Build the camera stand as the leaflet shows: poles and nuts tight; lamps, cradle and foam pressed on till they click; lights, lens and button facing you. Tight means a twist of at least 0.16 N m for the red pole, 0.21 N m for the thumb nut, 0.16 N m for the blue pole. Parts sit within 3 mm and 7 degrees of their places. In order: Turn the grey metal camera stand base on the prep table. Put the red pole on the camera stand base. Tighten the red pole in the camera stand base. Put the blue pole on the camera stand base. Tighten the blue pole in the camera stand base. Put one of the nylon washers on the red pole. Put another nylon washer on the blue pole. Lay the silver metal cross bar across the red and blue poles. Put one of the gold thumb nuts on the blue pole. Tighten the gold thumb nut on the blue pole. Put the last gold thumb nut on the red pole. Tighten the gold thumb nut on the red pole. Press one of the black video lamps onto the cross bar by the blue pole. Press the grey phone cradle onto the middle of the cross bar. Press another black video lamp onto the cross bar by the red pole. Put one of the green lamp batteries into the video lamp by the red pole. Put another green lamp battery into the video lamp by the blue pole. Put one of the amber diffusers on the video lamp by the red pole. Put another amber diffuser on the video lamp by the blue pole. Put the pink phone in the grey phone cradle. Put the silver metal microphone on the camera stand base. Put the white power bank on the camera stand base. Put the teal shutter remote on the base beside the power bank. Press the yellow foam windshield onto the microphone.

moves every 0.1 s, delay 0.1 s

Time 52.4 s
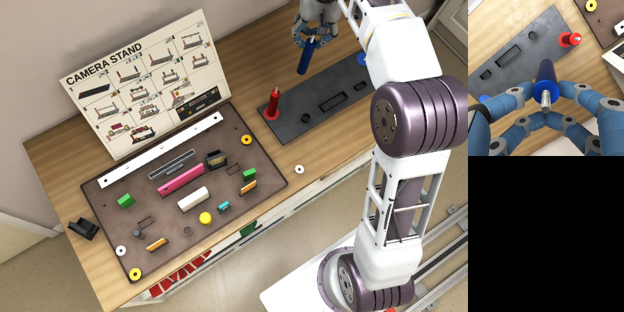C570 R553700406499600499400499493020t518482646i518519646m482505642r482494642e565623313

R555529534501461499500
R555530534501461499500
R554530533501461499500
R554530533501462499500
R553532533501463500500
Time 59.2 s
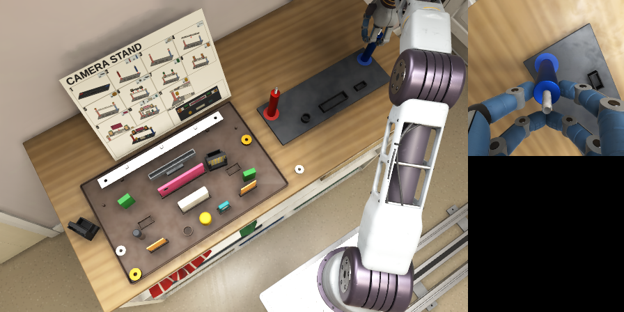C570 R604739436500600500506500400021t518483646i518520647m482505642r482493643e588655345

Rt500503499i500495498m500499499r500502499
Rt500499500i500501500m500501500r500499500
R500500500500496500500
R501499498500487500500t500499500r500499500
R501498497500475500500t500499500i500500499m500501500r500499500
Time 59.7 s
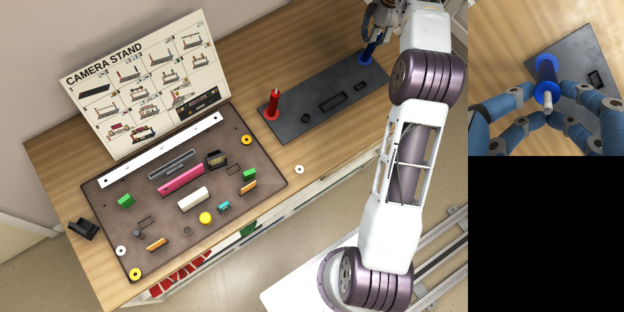C570 R604739436500600500508500400025t518481646i518522647m482507643r482492643e588655345

R502498495501461500500t500497500i500502500m500503500r500497500
R503499493501449500500t500494500i500506500m500510502r500490502
R506499493500443500500i500505500m500514503r500487503
R507500494500442500500t500497500i500503500m500513503r500488503
R508501495500442500500i500499500m500509502r500492502
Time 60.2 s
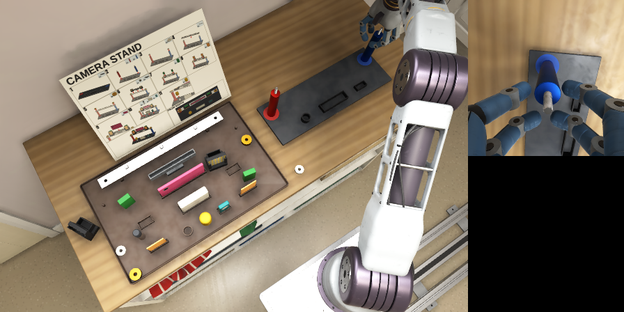C570 R606738433500600500577500436036t518475646i518527647m482517645r482482645e589652343

R508500497501442500500m500505501r500495501
R508500500501442499500i500498500m500503501
R508499501500441499500
R508500502500441500500i500499500
R508501504500442500500m500501500
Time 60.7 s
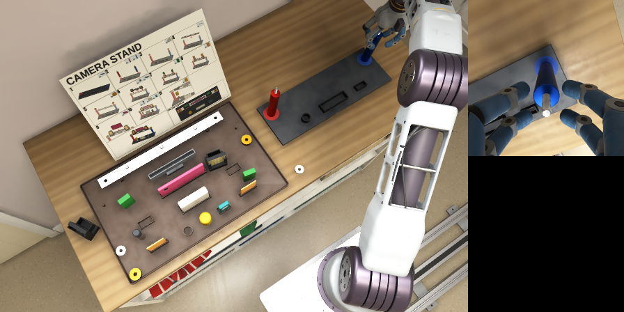C570 R610738432500600500594500534034t518475646i518526647m482524646r482476646e591652343

R507500505500442500500
R505500507500442500500
R504500508500442500500
R502500509501442500500
R500500509501442500500
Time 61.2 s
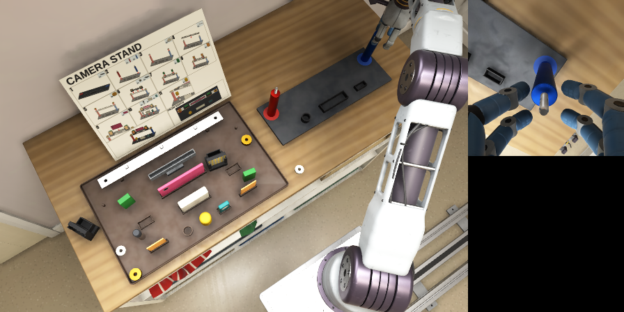C570 R613739435500600500520500598034t518475646i518525647m482525646r482476646e592657346

R499500508500442500500
R497501508500441499500
R495500508500441499500
R494499506501442500500
R493501505500442500500
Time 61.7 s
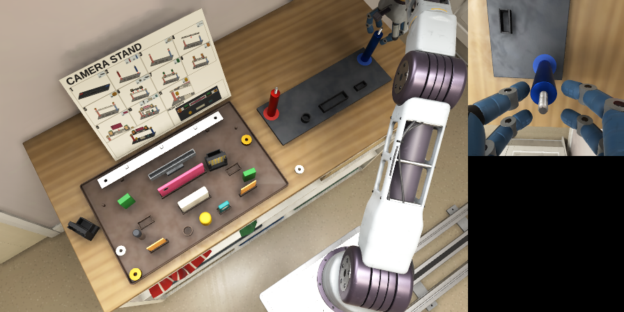C570 R612738439500600500426501567034t518475646i518525647m482525646r482476646e591661348

R492500503500442500500
R490501502500442500500
R491500499501442500500
R491500498501442500500
R493499496500442500500
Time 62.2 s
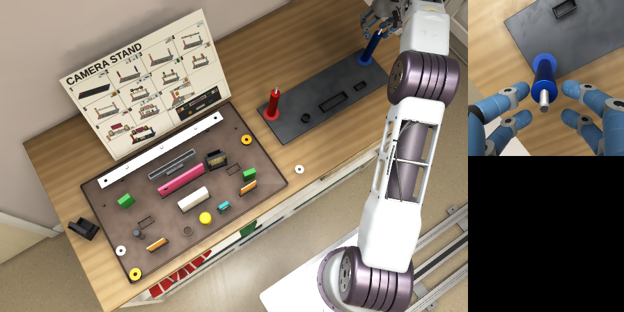C570 R607739440500600500404500471034t518475646i518525647m482525646r482476646e589661348

R493500495500443500500
R495501495500452500500
R497502496501464500500
R499503497500479500500
hold
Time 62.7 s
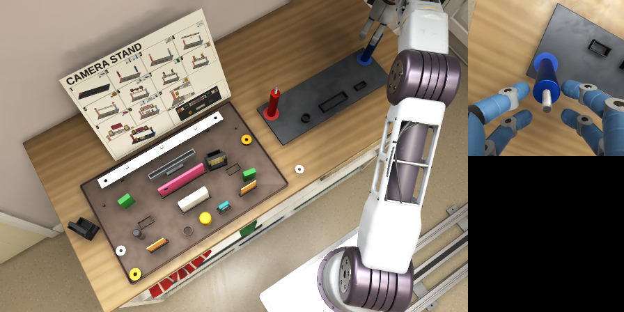C570 R605739438500600500456500410034t518475646i518525647m482525646r482476646e588658347

hold
hold
R500500500500502500500t500501500i500498500m500499500r500501500
R500500499500503500500t500505500i500495500m500495500r500505500
R500500499500504500500t500508500i500491500m500492500r500508500
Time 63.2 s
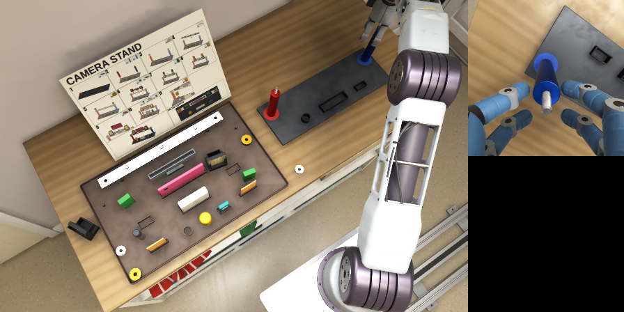C570 R605739438500600500457499410031t518476646i518523647m482524646r482477646e588658347

R501500500500504500500t500510500i500495500m500490500r500510500
R501500501500505500500t500499500i500495500m500495500r500505500
R501500501500508500500i500500499m500495500r500504500
R501500502500516500500t500506498i500491497m500495498r500505498
R503500503500526500500t500512496i500485494m500489495r500511495
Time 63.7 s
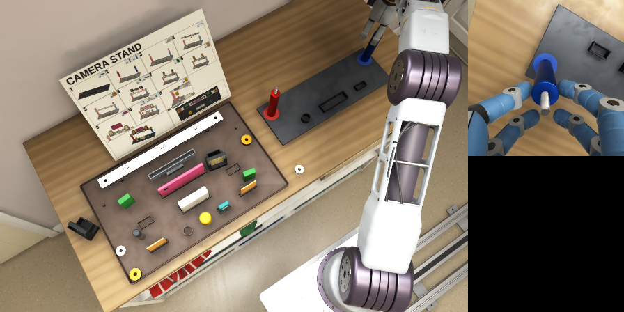C570 R605739438500600500445500417024t518479647i518520647m482514646r482486646e588658347

R505500505500541500500t500516495i500479492m500485493r500515493
R507500505500553500500
R508500504500560500500m500493497
R509500502499562500500
R509500500499562500500
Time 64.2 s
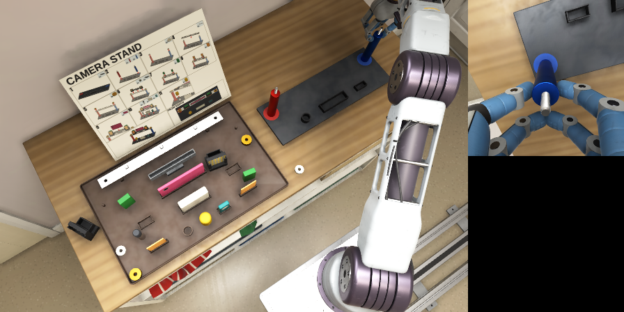C570 R609739440500600500400500492021t518481647i518519646m482506642r482494642e590661349

R509500498500562500500
R508500496500562500500
R507500494500561501500
R505500493500561501500
R504500492500562500500
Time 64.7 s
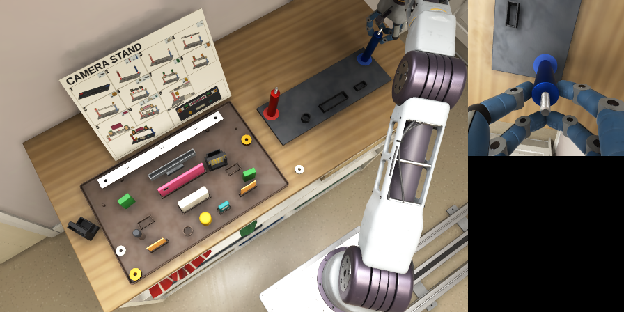C570 R613739438500600500447500585021t518481647i518518646m482506642r482494642e592660347

R502500491499562500500
R500500491500562501500
R497500491500562501500
R495500491500562500500
R493500493500561500500
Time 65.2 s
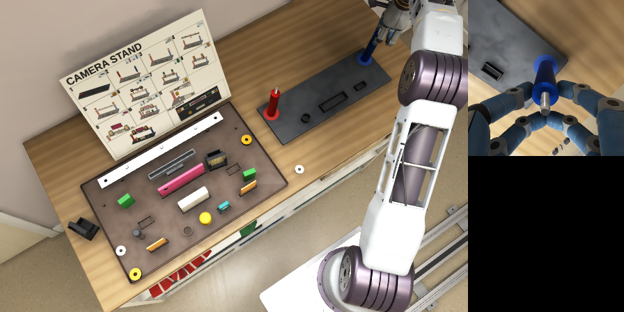C570 R613740433500600500551500586021t518481647i518518646m482506642r482494642e592654344

R492500494500561500500
R491500496500562500500
R490500498500562500500
R490500500500562501500
R490500502500561501500
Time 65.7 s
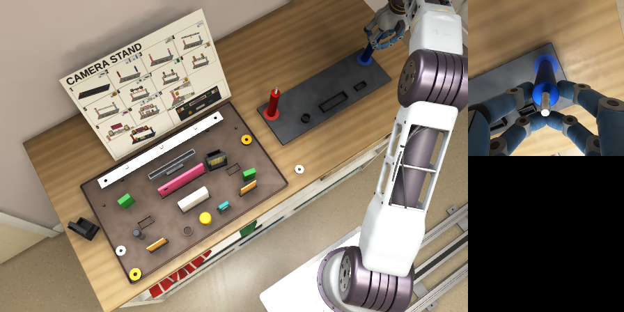C570 R609740431500600500600500494021t518481647i518519646m482506642r482494642e590651342

R490500504500561500500
R491500506500562500500
R492500507500562500500
R494500508500560500500t501514495i499481493
R496500508500551500500
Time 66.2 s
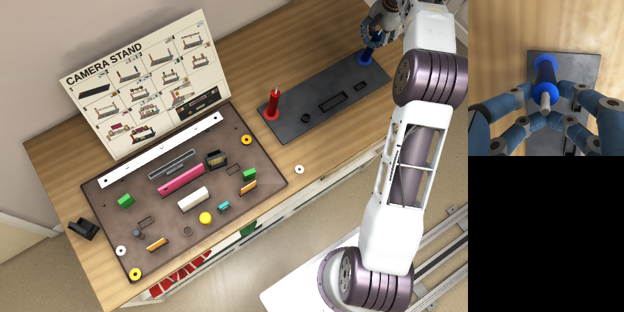C570 R605740434500600500542500409021t518482647i518519647m482506642r482494642e588653344

R498500506500538501500
R500500504500521501500
R500500501500508500500
hold
R500500500
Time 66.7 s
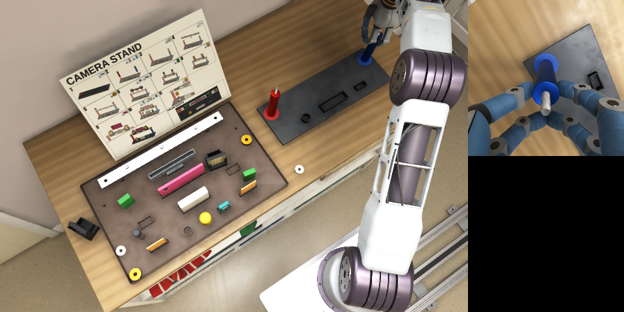C570 R604740435500600500507500400021t518482647i518519647m482506642r482494642e588655345

R500500500500500500500t500510496i499485495m500495498r500505498
R500500500500502500500t500503499i500495499m500498500r500502500
R500500501t500499500i500501500m500501500r500499500
hold
R500500500500497500500t500499500
R500499498500487500500i500500499m500501500r500499500
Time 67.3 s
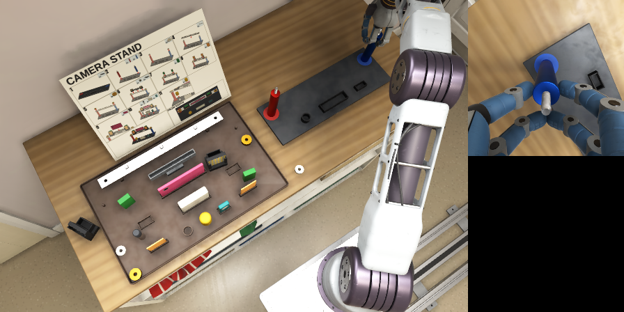C570 R604739435500600500505500400025t518480647i518521647m482508643r482493643e588655345

R501498496500476500500t500497500i500502500m500503500r500497500
R502498494500462500500t500494500i500506500m500511502r500489502
R504499493500450500500t500495500i500506500m500513503r500486503
R505499493500443500500t500498500i500503500m500512503r500487503
R507500494501442500500i500499500m500508502
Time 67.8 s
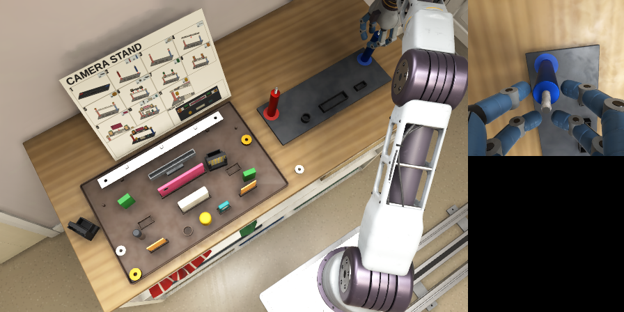C570 R605739433500600500562500421036t518474647i518526647m482518645r482482645e588652343

R508500495501442500500m500505501r500495501
R508500497500442500500i500499500
R508500499500441499500
R509500501500441500500
R509500502500442500500m500501500
